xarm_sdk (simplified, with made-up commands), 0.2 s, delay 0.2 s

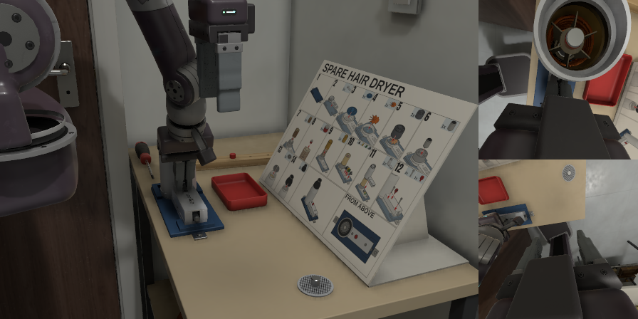R 316 -193 286, 1 0 -100, -25 -97 0, 71. L 387 52 58, 10 33 -94, 96 -29 0, 8. Base. Camera -19 -718 429, 54 77 -35, 82 -57 0
right.set_servo_cartesian([315.7, -193.0, 285.6, -180.0, -0.4, -14.8])
right.set_gripper_position(645)
left.set_servo_cartesian([387.1, 51.6, 58.4, 180.0, -20.3, 73.4])
left.set_gripper_position(68)
base.move(0.0, 0.0, 0.0)

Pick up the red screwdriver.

left.set_servo_cartesian([387.1, 51.7, 65.0, 180.0, -20.3, 73.4])
left.set_gripper_position(204)
base.move(0.0, -0.1, 0.0)
